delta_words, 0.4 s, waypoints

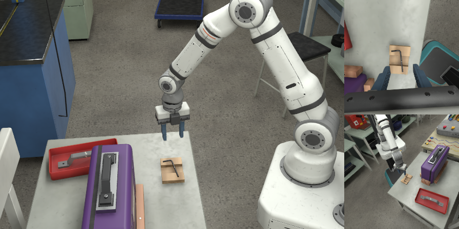R -11 925 1154, 0 100 0, 97 0 25, 50. Base. Camera 1793, -1 59 81, 100 2 0

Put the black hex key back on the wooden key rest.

done
